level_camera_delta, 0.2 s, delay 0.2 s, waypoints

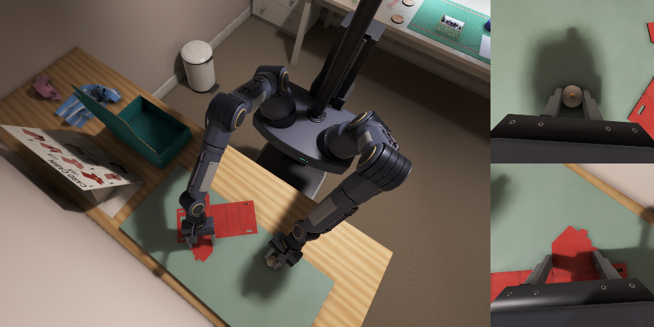R -137 995 110, 6 88 -47, -99 0 -12, 75. L 127 991 48, -39 85 -36, -68 0 73, 36. Base. Camera 1025, 2 91 41, 100 -3 0

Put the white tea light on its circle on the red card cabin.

R571500478500501500493 L501476499499500499491 B500500500
